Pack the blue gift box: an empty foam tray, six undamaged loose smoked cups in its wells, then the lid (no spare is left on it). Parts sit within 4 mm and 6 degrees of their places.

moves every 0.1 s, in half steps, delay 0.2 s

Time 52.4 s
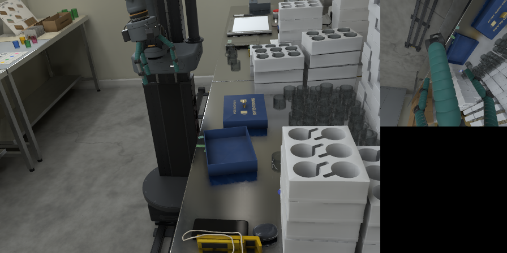C530 R457621550514598486546506589128e448537618

hold
B501500502
B503500506
B507500513
B511500520
B514500526
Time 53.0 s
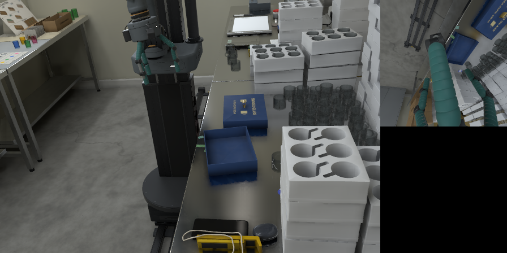C530 R458621549514598487545506589128e448537617

B517500531
B521499537
B525498544
B529497549
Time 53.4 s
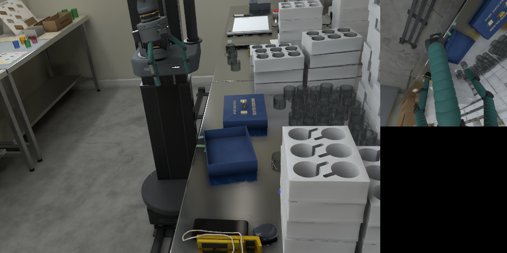C530 R469621544515598488537506593128e452537612

B533495553
B537493558
B541491563
B544488567
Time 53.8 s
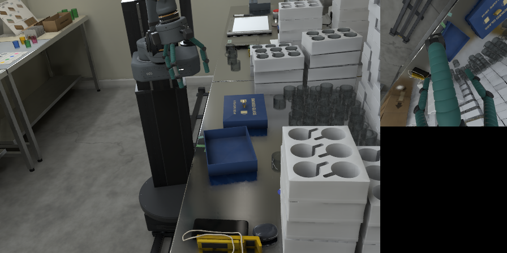C530 R486621536517598490522506597128e459537601

B546484571
B549481574
B551477576
B552472579
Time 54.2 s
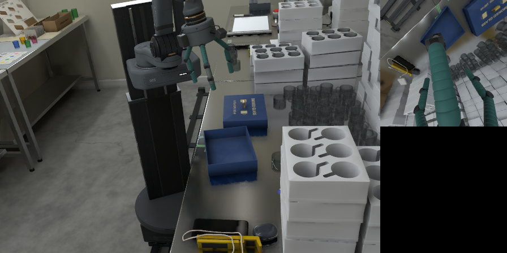C530 R508621527519598494501506600128e468537586

B553468582
B552464582
B550460583
B547457583
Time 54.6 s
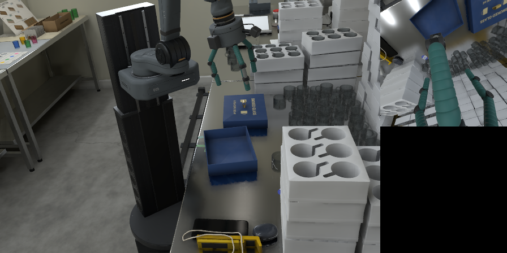C530 R529621521519598499476506597128e477537568

B544454583
B541451583
B538450582
B533449580
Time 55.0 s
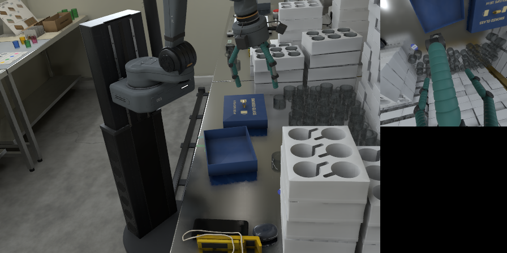C530 R545621519519598504452506588128e483537552

B528450577
B524451575
B519452573
B515455569
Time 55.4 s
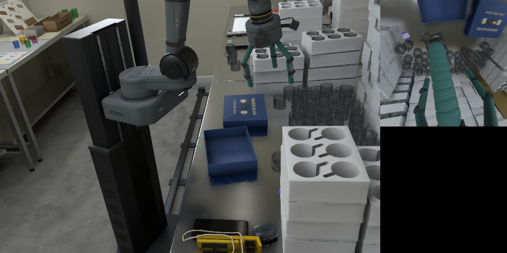C530 R553621523517598509433506574128e486537539

B512459565
B509462560
B506465555
B504469551
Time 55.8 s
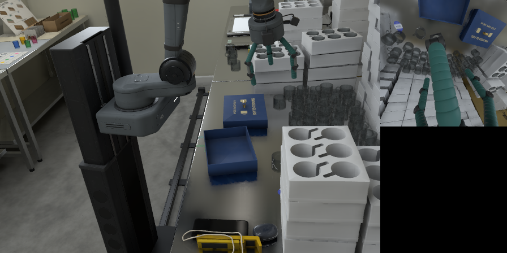C530 R554621529515598512419506558128e486537531

B502473546
B501477540
B501480535
B500484529
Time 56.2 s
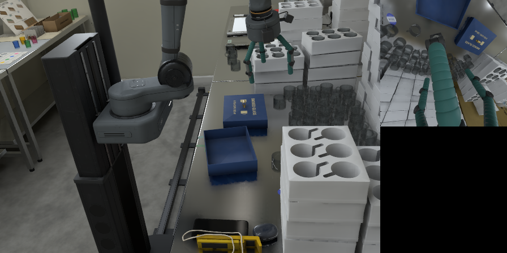C530 R552621536513598514411506545128e484537527

B499488522
B499492516
B500495509
hold
